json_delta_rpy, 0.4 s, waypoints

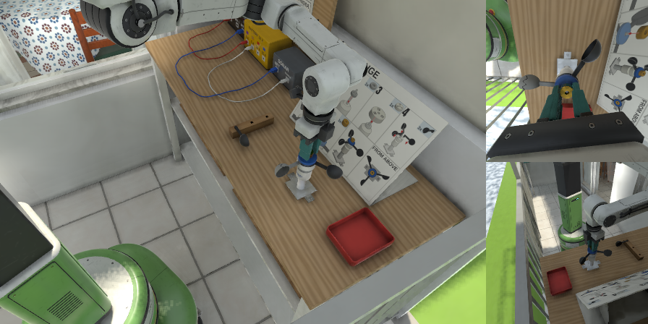R 566 -344 166, 0 0 -100, 99 -11 0, 23. Base. Camera 8 -614 842, 47 42 -77, 67 -74 0

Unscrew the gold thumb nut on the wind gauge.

{"arm": {"position": {"x": -0.5, "y": 0.7, "z": 4.6}, "rotation": {"roll": 0.5, "pitch": 0.0, "yaw": 52.2}, "grip": 0.00}, "base": {"forward": 0.1, "left": -0.1, "turn_left": 0.0}}
